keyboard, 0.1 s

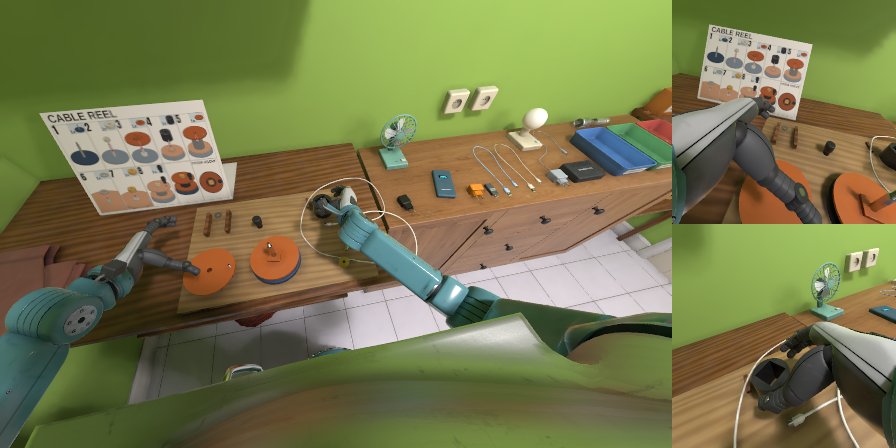R -27 524 440, -64 64 43, 55 0 83, 76, tips 15 1 125, 24 93 125, 6 93 125. L -338 453 255, 60 64 47, 62 0 -79, 96, tips 15 36 107, 22 -129 107, 4 -130 109. Base. Camera 1414, 0 83 56, 100 0 0

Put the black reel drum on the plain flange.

R> a3 f5 w2 x1
